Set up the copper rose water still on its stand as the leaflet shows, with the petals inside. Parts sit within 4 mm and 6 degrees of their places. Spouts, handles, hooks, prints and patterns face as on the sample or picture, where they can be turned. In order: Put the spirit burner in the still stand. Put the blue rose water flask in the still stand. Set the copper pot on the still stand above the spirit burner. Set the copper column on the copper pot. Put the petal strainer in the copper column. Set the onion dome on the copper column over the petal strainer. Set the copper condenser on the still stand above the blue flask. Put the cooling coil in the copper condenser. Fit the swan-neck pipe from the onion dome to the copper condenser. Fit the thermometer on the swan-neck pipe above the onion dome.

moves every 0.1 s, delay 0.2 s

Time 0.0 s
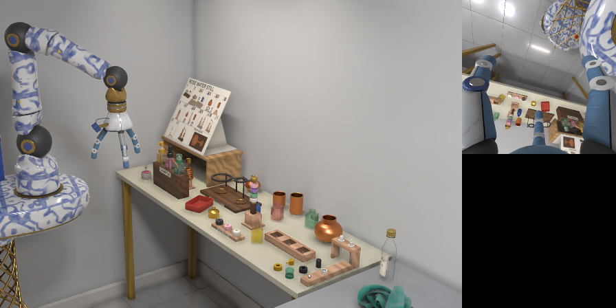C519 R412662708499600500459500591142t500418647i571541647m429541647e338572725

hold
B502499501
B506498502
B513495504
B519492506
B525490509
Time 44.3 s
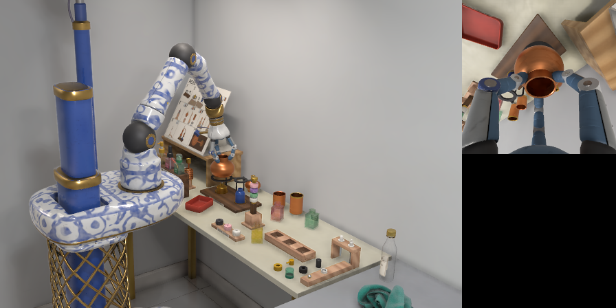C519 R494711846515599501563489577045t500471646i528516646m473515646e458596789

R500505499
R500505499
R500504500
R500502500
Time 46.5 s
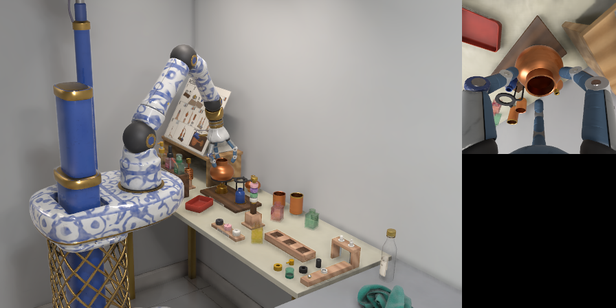C519 R494711846515599501563489577077t500453646i540523646m460523646e458596789

R530477484500501502500e515495481
R543483478499502503500
R549489475499502503500
R550492475500501503500
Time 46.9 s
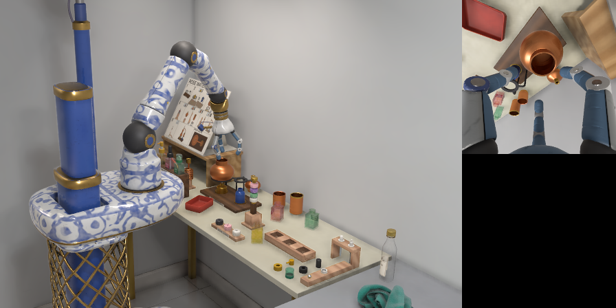C519 R503702841514599501564490576078t500453646i541523646m459523646e463593781

R550497474500501503500
R549504474500502503500
R545514477499502503500
R540523480499502503500
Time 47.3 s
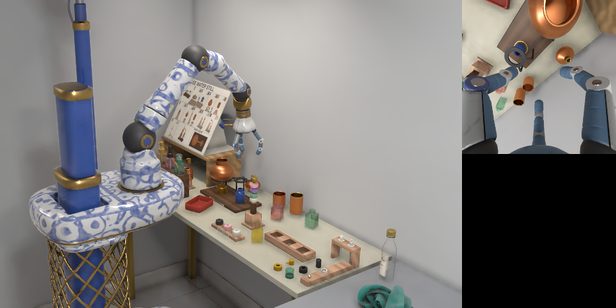C519 R524700830508600500566494575078t500453646i541523646m459523646e474598776

R534530483500502502500
R530533485500502502500
R526535486
R524537488500501501500
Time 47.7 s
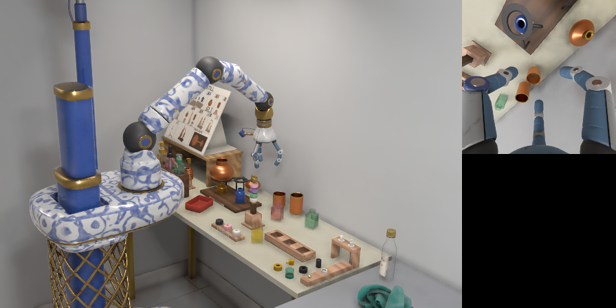C519 R541712821503600499569499573078t500453646i541523646m459523646e486610775

R521536489500501501500
R519533490500501501500
R512523494
R506512497500501500500
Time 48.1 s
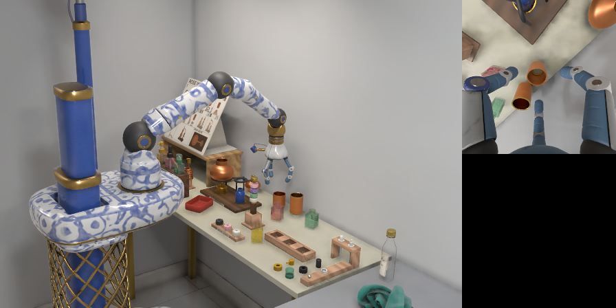C519 R550726817500600499569501572078t500453646i541523646m459523646e494623775

R503504499
R501501499
hold
hold
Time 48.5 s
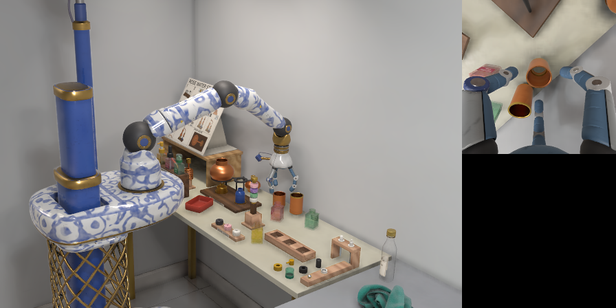C519 R552731816500600498570501571078t500453646i541523646m459523646e496626775

R500506501t500502500i498499500m502499500
R500512501t500505500i496498500m504498500
R500516500m504498500
R499517500t500505500i496498500m504498500
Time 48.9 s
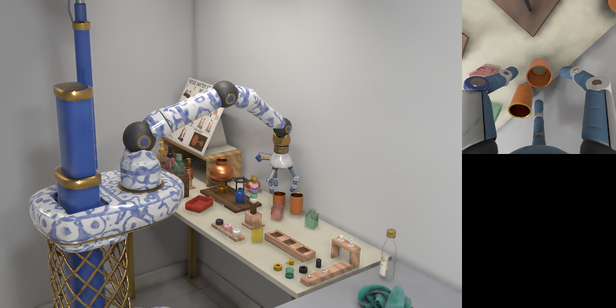C519 R552733816500600498570501571074t500455646i539523646m461522646e496628776

R499514500t500504500i496498500m504498500
R500509500t500504500i496498500m504498500
R500504500t500504500i496498500m504498500
R500501500t500504500i496497500m504497500
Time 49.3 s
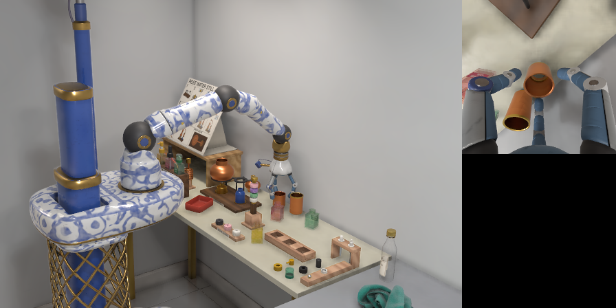C519 R552739816500600498570501571065t500460646i535520646m465520647e497631776

Rt500504500i496497500m504497500
Rt500504500i496497500m504497500
Rt500504500i496498500m504498500
Rt500504500i496498500m504498500
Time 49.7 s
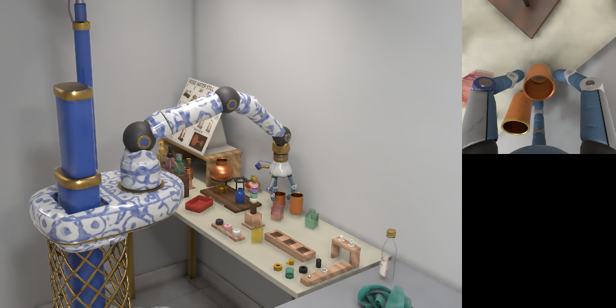C519 R552740816500600498570501571053t500466646i530517646m470517647e497631776

Rt500504500i496498500m501500500
Rt500503499i495497498m505497498
Rt500511496i485491494m516491494
Rt500519492i476486488m526485488
R500498500t500521491i473485486m527485486
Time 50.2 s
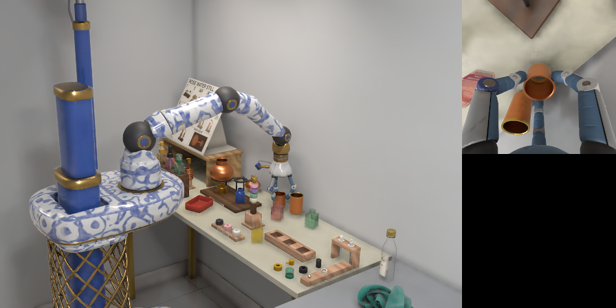C519 R552740816500600498570501571046t500469646i527515646m473515646e497631776

R500491500m526485487
R499483500t500520492
R496474502
R491467504
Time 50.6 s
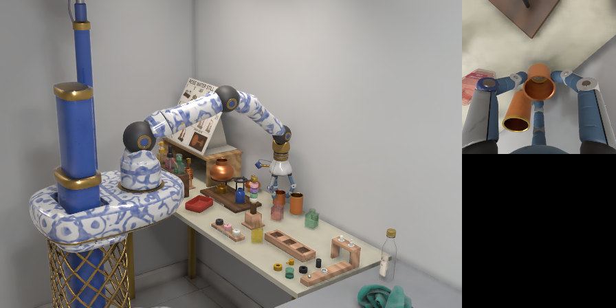C519 R552735816500600499570501571045t500470646i527515646m473515646e496629776

R485459507
R480454510
R477452512
R474453513
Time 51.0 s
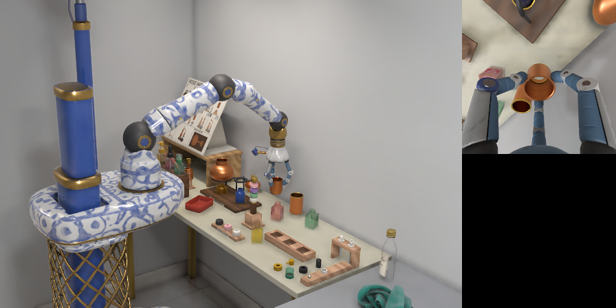C519 R545717819501600499570500571045t500470646i527515646m473515646e490616775

R471455515
R468458517
R464463519
R460469520e478478499
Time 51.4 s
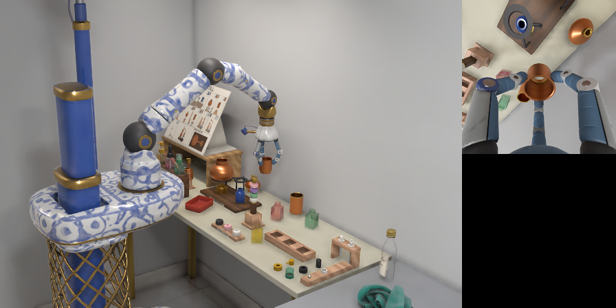C519 R533699826501600499570500571045t500470646i527515646m473515646e480603775

R455478523e478482501
R454486524
R452494526
R452500526501500501500
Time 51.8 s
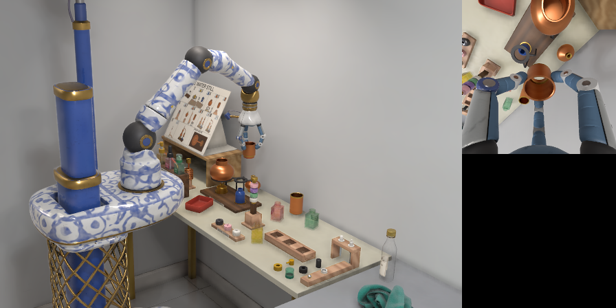C519 R516691834501600499570500571045t500470646i527515646m473515646e470595776

R455506524
R461510520
R474513513
R487512507
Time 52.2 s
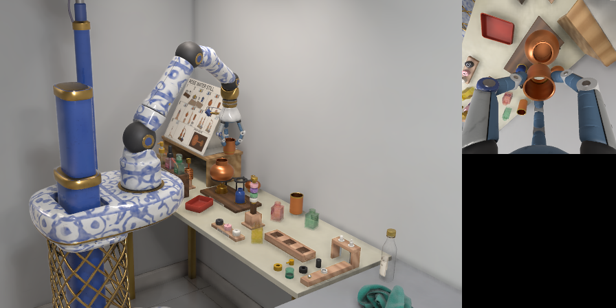C519 R496694845500600500570500571045t500470646i527515646m473515646e463593781

R496508502i473487487
hold
hold
hold
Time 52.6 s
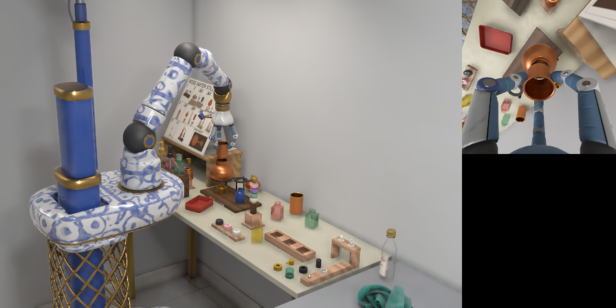C519 R494697846500600500570500571045t500470645i526515646m473515646e463594783

R500502501
R500506502499500499500
R500507501
R500507500
R500506499
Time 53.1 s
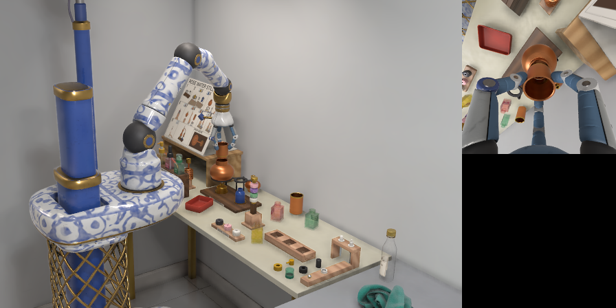C519 R494699847501600499570500571045t500470645i526515646m473515646e463595784

R500506500
R500506500
R500506500
R500506500
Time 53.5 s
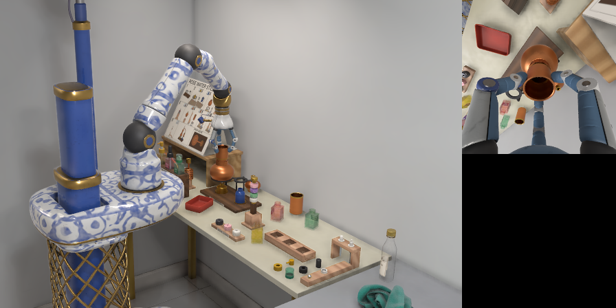C519 R494702847501600499570500571045t500470645i526515646m473515646e463596785

R500506500
R500505500
hold
hold
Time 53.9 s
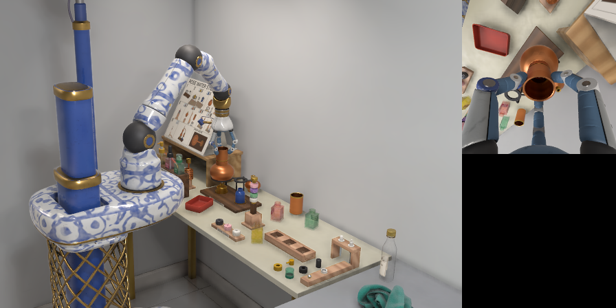C519 R494703847501600499570500571045t500470645i526515646m473515646e464597785

R500501500t500515495i480489491m521489491
R500500499t500505499i493496498m508496498
Rt500499500i500501500m499500500
R500500500t500499500i501501500m499500500
Rt500498500i501501500m499500500
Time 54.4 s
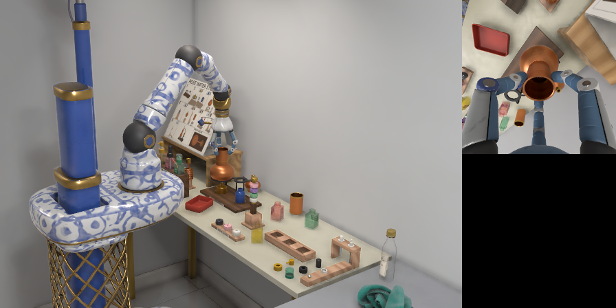C519 R494703847501600499570500571049t500468646i528516646m471516646e464597785

Rt500498500i501501500m499501500
Rt500494500i505503500m495503500
R500499500t500492500i507504500m493505500
R500494500
R500488499
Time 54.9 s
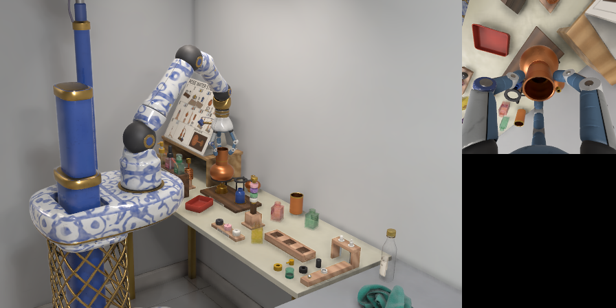C519 R494703847501600499570500571062t500461646i534520646m466519647e464597785

R500481499
R500479500
R500483500
R500490500
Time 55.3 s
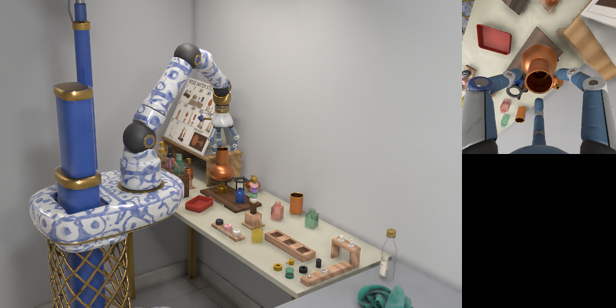C519 R494696847501600499570500571067t500459646i535521646m464521646e462594783

Rt500499500
hold
R500500500
hold
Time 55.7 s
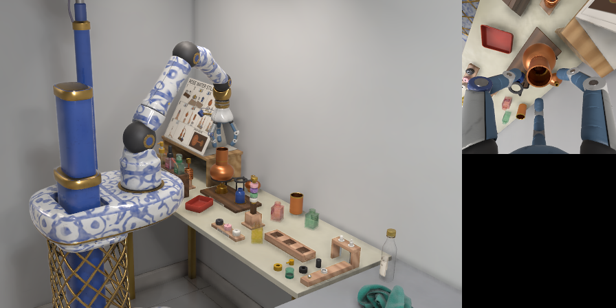C519 R494694847501600499570500571067t500458646i536521646m464521646e462593782

R499499500t500502500i498499500m502499500
R493498504t500508500i493496500m507496500
R484496508t500511500i490494500m510494500
R472494515500501500500t500511500i490494500m510494500
R462492520500502500500t500502500i496498499m504498499
R456492523500502500500t500509498i488493496m513493496
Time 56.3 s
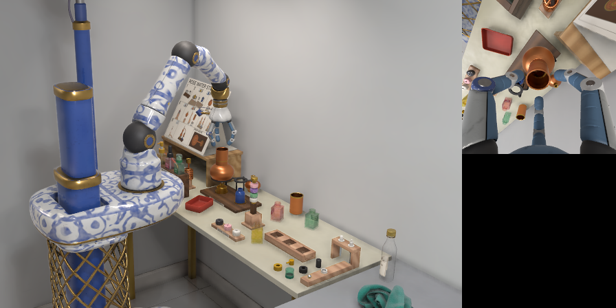C519 R488692850501600499571500571047t500469646i527516646m472516647e459592784

R452492525500502500500t500502500i499499500m502499500
R451493526501502500500t500506499i493496498m508495498
R452495525501502501500t500498501i504502502m497502502
R452495525500502501500
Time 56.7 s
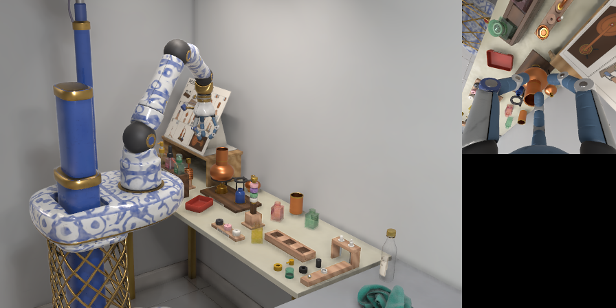C519 R468689861502600499573499568033t500474645i521512645m479512645e450592789

R452496526500502501500t500498501i504502502
R451497526500502500500
R451499525500502500500
R452501525501502500500m499500500
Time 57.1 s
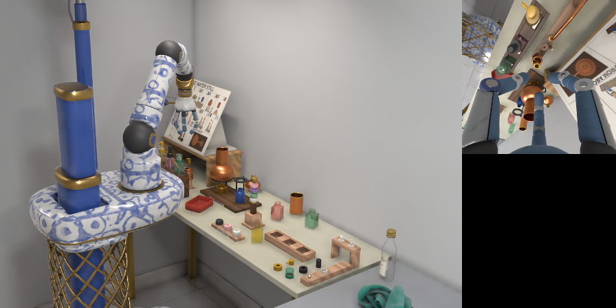C519 R450688871501600499575500566038t500473646i523514646m477514646e442596796

R452504526501502501500
R453511525501502501500
R456518523500502501500
R461526521500503500500
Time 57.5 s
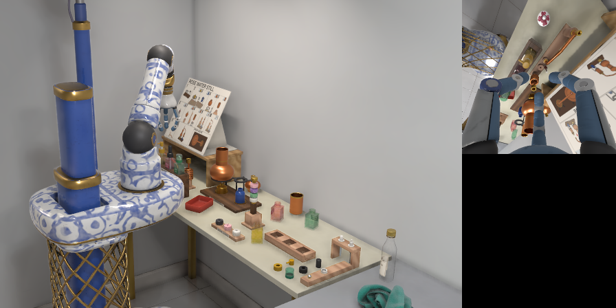C519 R430689882501600499577500564039t500473646i524514647m476514647e433603805

R468532517501503500500
R476537513501502500500
R483540510501502501500
R488543508501502501500
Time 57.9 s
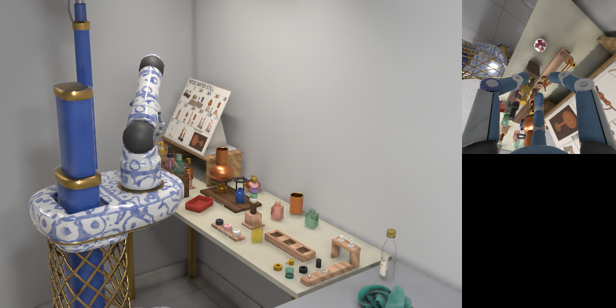C519 R414701890501600499579500561039t500473646i524514647m476514647e425615814

R492544505501502500500
R495542502
R498538501501501500500
R500526500
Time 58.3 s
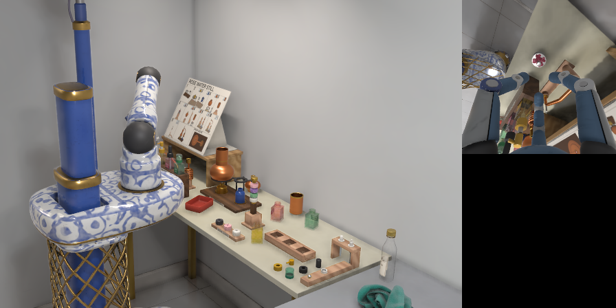C519 R409719892501600499581500559039t500473646i524514647m476514647e422626819

R500515500
R500506500
R500502500500501500500
hold
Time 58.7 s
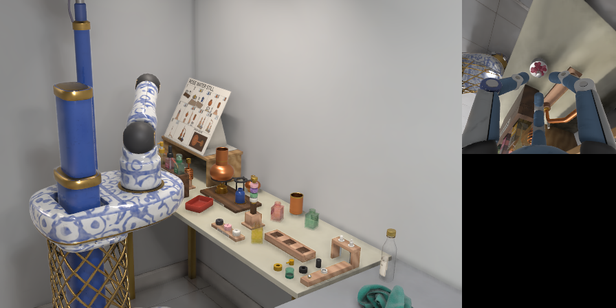C519 R409729893501600500581499558039t500473646i524514647m476514647e422630821

hold
R500505499t500502500i498499500m502499500e505503501
R501511499t500504500i496498500m504498500e504507503
R501516500t500504500i496498500m504498500
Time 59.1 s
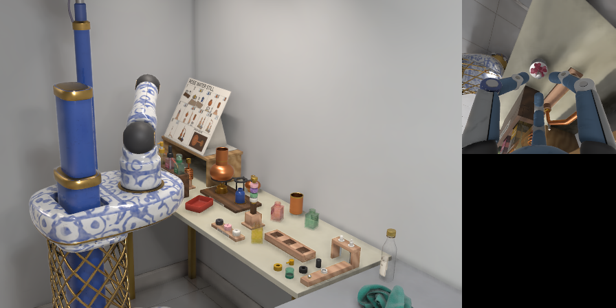C519 R409729893501600500582499558039t500473646i524514647m476514647e423631821

R500516500t500504500i496498500m504498500
R500513499t500504500i496497500m504498500
R501509499t500504500i496497500m504498500
Rt500504500i496497500m504497500
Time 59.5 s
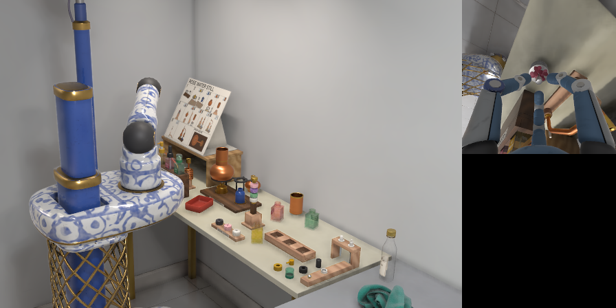C519 R409736892501600499582499558029t500478646i519511647m481511647e423635822

Rt500504500i495498500m504497500
Rt500504500i495498500m504497500
Rt500504500i495498500m505498500
R500500500t500504500i495497500m505498500
